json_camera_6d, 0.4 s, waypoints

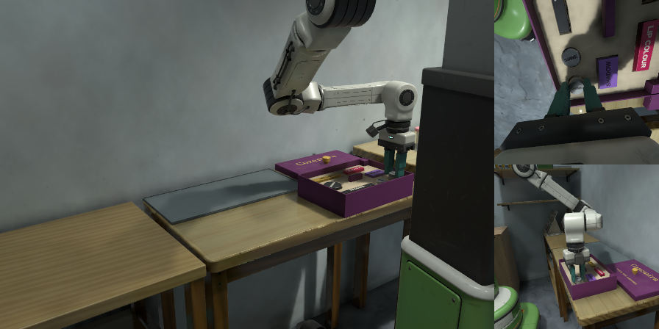R 430 20 1380, 2 95 31, -55 -24 80, 28. Base. Camera 535, -2 -95 -31
{"arm": {"position": [0.430, 0.020, 1.380], "rotation": [-0.835, 0.189, -0.517, -0.550, -0.244, 0.799], "gripper": 0.028}, "base": [0.000, 0.000, 0.000]}

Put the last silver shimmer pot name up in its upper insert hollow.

{"arm": {"position": [0.431, 0.030, 1.384], "rotation": [-0.835, 0.191, -0.517, -0.550, -0.245, 0.798], "gripper": 0.025}, "base": [0.000, 0.000, 0.000]}
